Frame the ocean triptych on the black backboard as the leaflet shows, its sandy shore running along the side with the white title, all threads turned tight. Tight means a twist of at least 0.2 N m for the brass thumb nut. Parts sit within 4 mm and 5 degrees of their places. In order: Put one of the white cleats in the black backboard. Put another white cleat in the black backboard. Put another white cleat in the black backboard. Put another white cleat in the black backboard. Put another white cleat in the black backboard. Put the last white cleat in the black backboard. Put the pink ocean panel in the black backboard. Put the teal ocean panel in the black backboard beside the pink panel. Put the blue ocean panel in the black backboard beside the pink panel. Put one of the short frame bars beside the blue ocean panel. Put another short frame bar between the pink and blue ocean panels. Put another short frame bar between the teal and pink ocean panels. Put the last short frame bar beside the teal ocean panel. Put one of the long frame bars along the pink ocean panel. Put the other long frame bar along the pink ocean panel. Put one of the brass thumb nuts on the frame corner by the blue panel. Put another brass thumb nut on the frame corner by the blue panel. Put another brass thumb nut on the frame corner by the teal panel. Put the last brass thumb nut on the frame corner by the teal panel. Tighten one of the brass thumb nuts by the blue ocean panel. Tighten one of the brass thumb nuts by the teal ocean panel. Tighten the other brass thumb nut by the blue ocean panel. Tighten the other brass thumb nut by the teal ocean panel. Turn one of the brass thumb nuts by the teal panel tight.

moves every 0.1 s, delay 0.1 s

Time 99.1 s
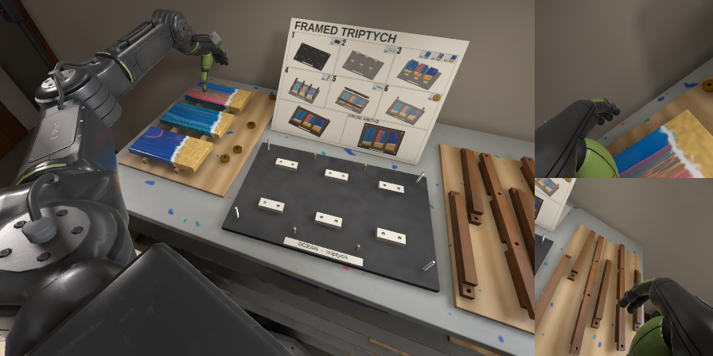C550 R615573276500600500560500580066t515506624i524587625m506587626r490540566l479539560e623548187 L457601441504599512466513407096t515522618i521385618m504384620r488384616l472386596e423560341 E537550

hold
hold
L501509498
L502520497
L503524498
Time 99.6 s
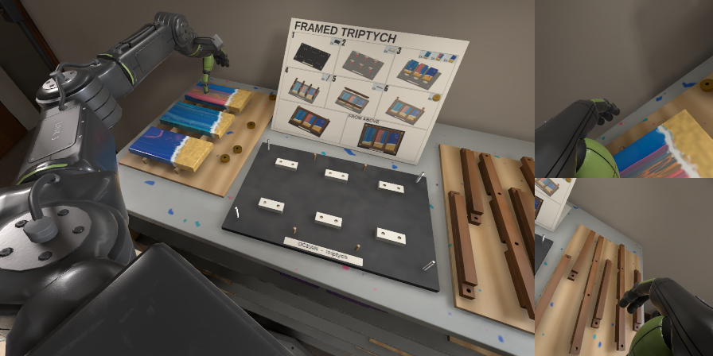C550 R615573276500600500560500580066t515506624i524587625m506587626r490540566l479539560e623548187 L458604440504599512466513407096t515522618i521385618m504384620r488384616l472386596e423560341 E537550

L502522498
L501518498
L500513498
L500509498
L501506499
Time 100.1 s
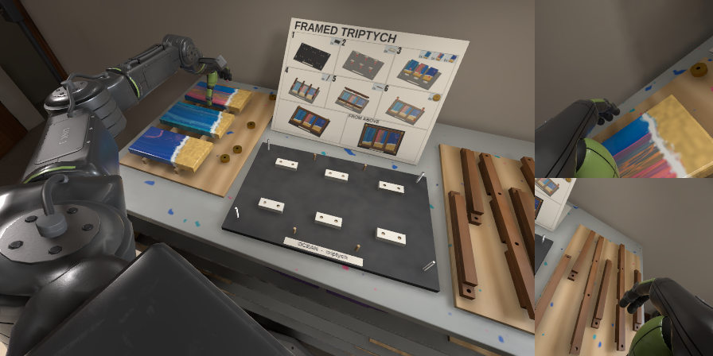C550 R615573276500600500560500580066t515506624i524587625m506587626r490540566l479539560e623548187 L459615440504599512466513407096t515522618i521385618m504384620r488384616l472386596e423564340 E537550

L502503502500501500500
L502500504t500494503i500505504m500506504r500507504l500506504
L502498503t500488506i500511506m500512505r500513505l500511508
L501498501t500490505i500513506m500512504r500513504
L501498500t500504497i500515503m500512502r500511502l500509506
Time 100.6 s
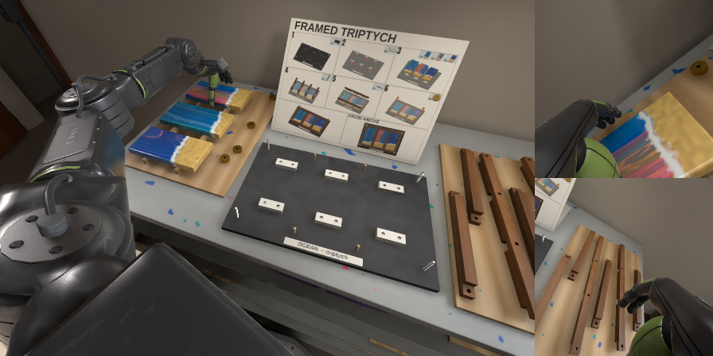C550 R615573276500600500560500580066t515506624i524587625m506587626r490540566l479539560e623548187 L460617442504599512465513407096t515516621i521392623m504392624r488393620l472394601e426566342 E537550

L500498501i500510502m500511501r500514501l500508504
L500499501i500502501m500513501r500513500l500509504
L501498500t500504498m500513500r500512500l500507503
L501498500t500501500i500501500m500499500r500501500l500503501
Lt500494503i500506501m500496500r500499500l500501501
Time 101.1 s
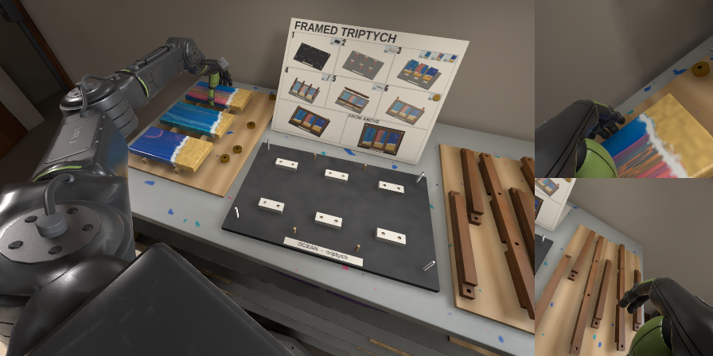C550 R615573276500600500560500580066t515506624i524587625m506587626r490540566l479539560e623548187 L460617442504599512465513407096t515523617i521400626m504410625r488410621l472406607e428566342 E537550

L501498500t499488505i500509501m500497500
L501498501t500486505i500508501m500502500r500502500
L501499501t500490503
L501499501t499490502i500510500m500507500l501503501
L501499501
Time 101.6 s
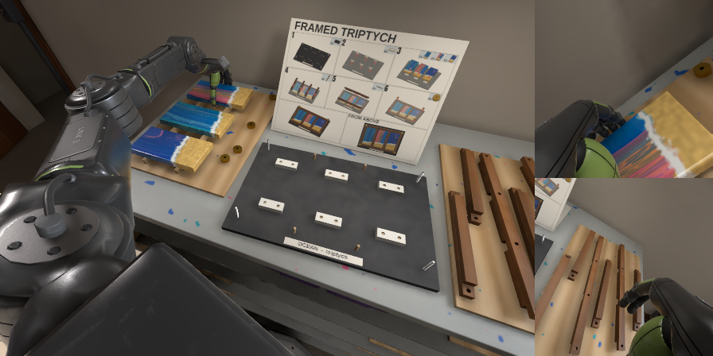C550 R615573276500600500560500580066t515506624i524587625m506587626r490540566l479539560e623548187 L460616443504599512465513407096t516515621i521404626m504405625r487407621l472407608e429566343 E537550

L501499501
L501499501
Lt497492502
L501499501
hold
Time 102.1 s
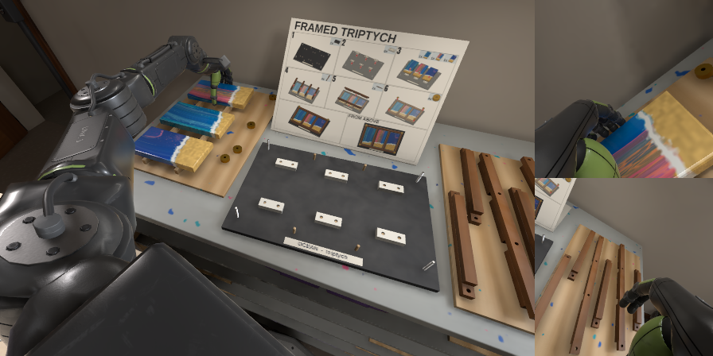C550 R615573276500600500560500580066t515506624i524587625m506587626r490540566l479539560e623548187 L461616444504599512465512407096t517516621i521405625m504405626r487407621l473409609e431566344 E537550

hold
Lt497492501
hold
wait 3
L501482494501501499500e488490497
L503467486501503499500
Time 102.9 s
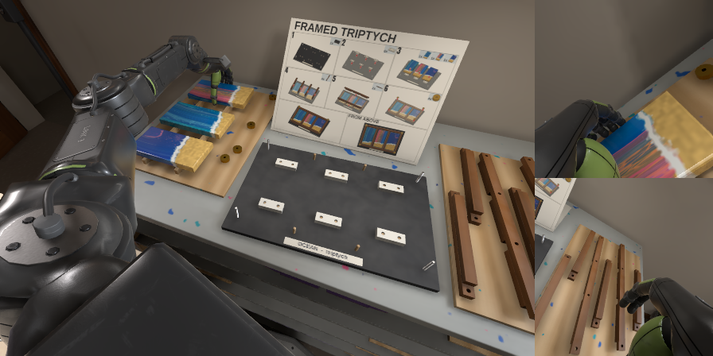C550 R615573276500600500560500580066t515506624i524587625m506587626r490540566l479539560e623548187 L461616444504599512465512407096t516516621i521405625m504405626r487407621l473409609e432566344 E537550

L507470470501507500500
L513483455500510500500
L516491445500512500500
L517495441500514500500
L520498439499516500500t497493501i500511501r500503500
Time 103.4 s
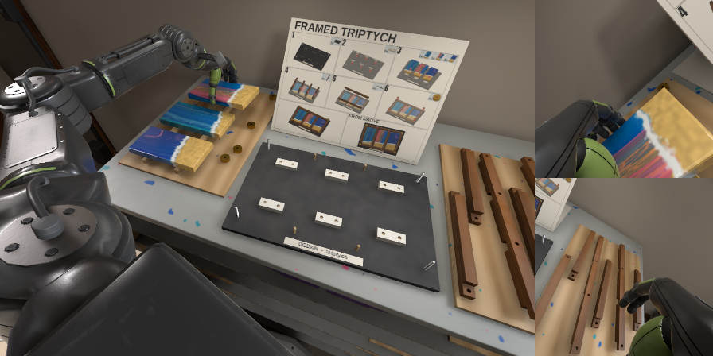C550 R615573276500600500560500580066t515506624i524587625m506587626r490540566l479539560e623547187 L467605424506599513450514414096t515515621i521405625m504405626r487408621l473409609e413560335 E537550

L523499439499516499500
L528499442499518499500
L532499445499520500500
L539499449499521500500
L543499453499522500500
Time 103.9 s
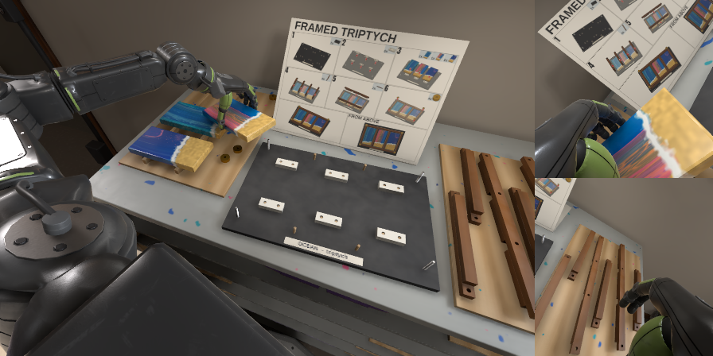C550 R615573277500600500560500580066t515506624i524587625m506587626r490540566l479539560e623548188 L482605393510599509425514435096t514516621i521405625m504405626r487410621l473409609e401556325 E537550

L545498455500524500500
L545498456500524500500t499494501r500503501
L546499457499523500500e519507517
L546499457499523499500e524508519
L546498456500523499500e528508520
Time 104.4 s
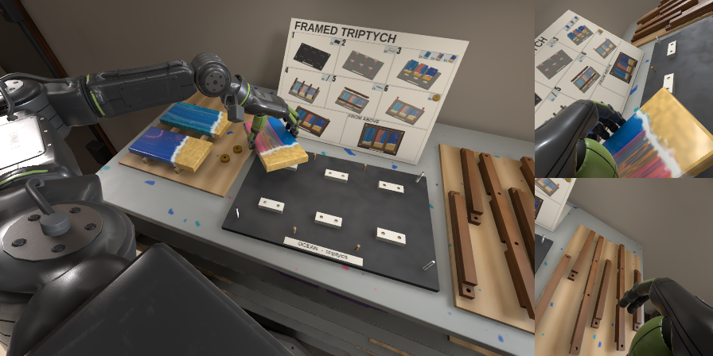C550 R615573277500600500560500580066t515506624i524587625m506587626r490540566l479539560e623548188 L507605369513599503405513473096t515516620i521406625m504406626r487411622l473409609e407559331 E537550

L545499456500523500500t499493502r500501500
L545498456500523500500
L544499457500523500500
L539504462500520499500
L533512468500516499500
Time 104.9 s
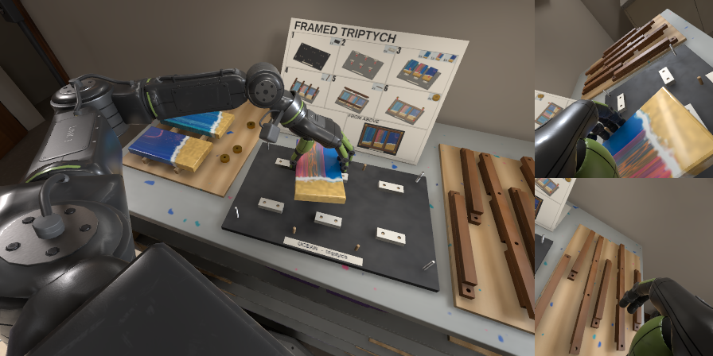C550 R615573277500600500560500580066t515506624i524587625m506587626r490540566l479539560e623548188 L531606345513599498402513516096t515516621i521406625m504406626r487411622l473409609e425564342 E537550

L520519480500510500500
L508520491500505500500
L501514497
L499505499
L499500500
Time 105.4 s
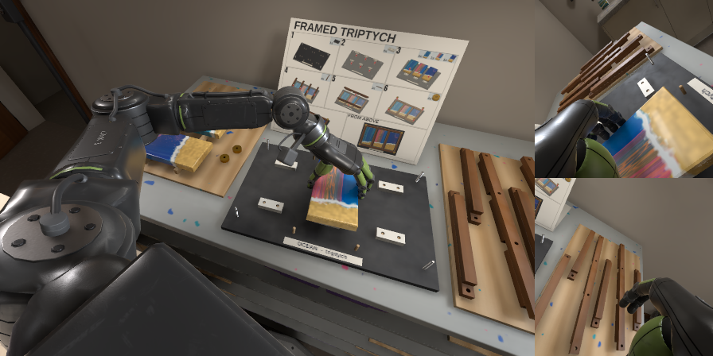C550 R615573276500600500560500580066t515506624i524587625m506587626r490540566l479539560e623548188 L539615338513599496405514529096t515516621i521406625m504406626r487411622l473409609e436571344 E537550

hold
hold
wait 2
L498499500e500495501
Le499495501
L498498500
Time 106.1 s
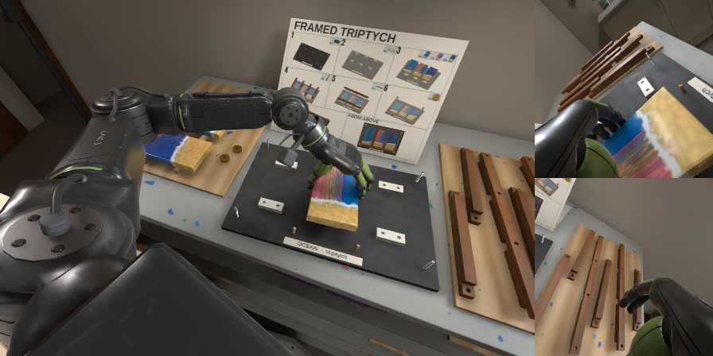C550 R615573276500600500560500580066t515506624i524587625m506587626r490540566l479539560e623548188 L539615338513599496405514529096t515516621i521406625m504406626r487411622l473409609e435570345 E537550

hold
hold
L498498496508502498500
L498498492514503497500
L498498493511502498500t500493501i499511501r501501500
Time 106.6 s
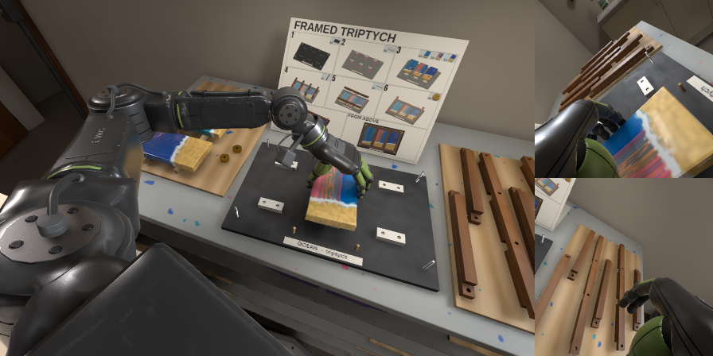C550 R615573276500600500560500580066t515506624i524587625m506587626r490540566l479539560e623547188 L538614338514599500406513531096t515516621i521406625m504406626r487411622l473409609e434569344 E537550

L499498497504501499500
hold
hold
L499499500
L499500500501501500500
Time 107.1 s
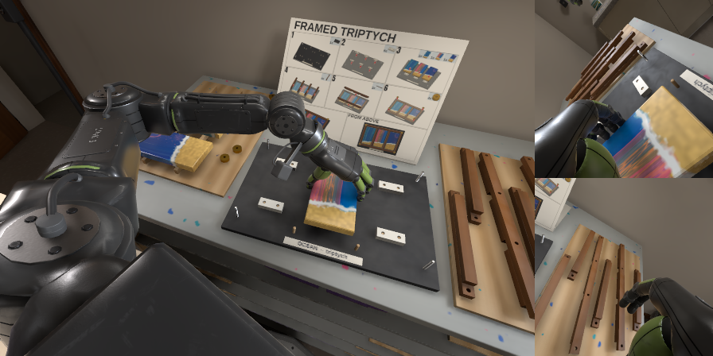C550 R615573277500600500560500580066t515506624i524587625m506587626r490540566l479539560e623547188 L538614337516598509407512534095t516516620i521406625m504406626r488411622l473409609e434569344 E537550

L499501500
L500502499501500499500t497493502
L500503499
L499503499
L499504500
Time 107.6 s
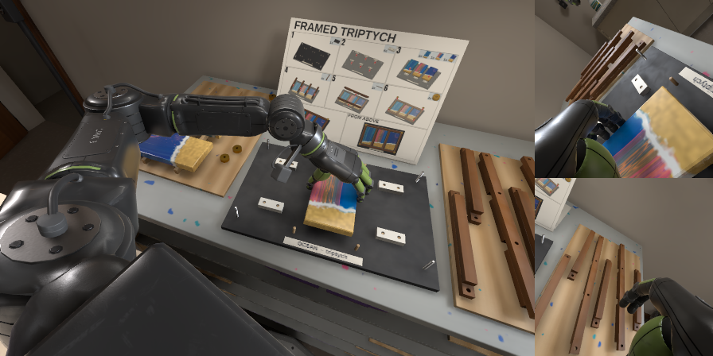C550 R615573276500600500560500580066t515506624i524587625m506587626r490540566l479539560e623547188 L538615337517598510407513535096t516516621i521406625m504406626r488411622l473409609e433569344 E537550

L499504500
L499504499
L499505499
hold
hold
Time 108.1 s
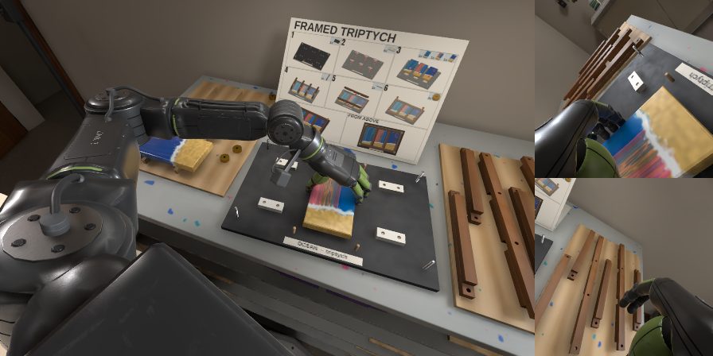C550 R615573276500600500560500580066t515506624i524587625m506587626r490540566l479539560e623547188 L538618337517598510407513535096t515516621i521406625m504406626r488411622l473409609e433570344 E537550

L499499499t499493501i500510501
Lt500497501i500505501m500503500
Lt500501500i500499500m500499500r500499500
Lt499503499i500498500m500498500r500497500l500498499
Lt499505497i500496500m500496500r500495500l500496498
Lt499505496i500492499m500487498r500490500l500489495
Lt500503498i500488497m500487498r500484498l500488494
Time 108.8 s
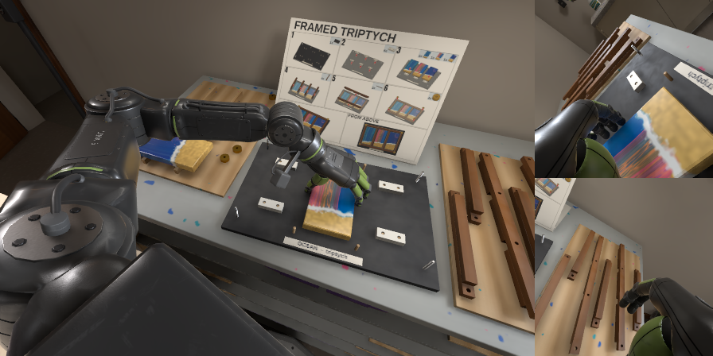C550 R615573276500600500560500580066t515506624i524587625m506587626r490540566l479539560e623547188 L538619337517598510407513535096t515519620i521403625m504403626r488409622l473408608e433570344 E537550

Lt501498501i500491497
Lt502494504r500490498l499493496
L499499500t502493504
L498497500
L498492500t500497501
